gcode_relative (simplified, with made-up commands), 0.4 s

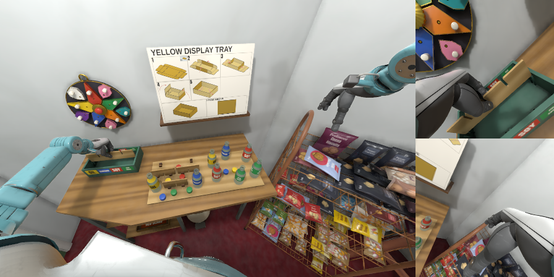R 565 -253 395, 0 0 -100, 100 0 0, 96, tips 15 -12 123, 21 106 124, 4 106 125. L 420 630 89, 4 0 -100, -93 -36 -4, 0, tips 15 -38 124, 21 -53 125, 5 -53 125. Base. Camera 110 22 652, 69 19 -70, 26 -96 0

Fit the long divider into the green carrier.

T2 G91 G1 X0.1 Y0.2 Z-1.2 A0.0 B0.0 C0.0 S0.2
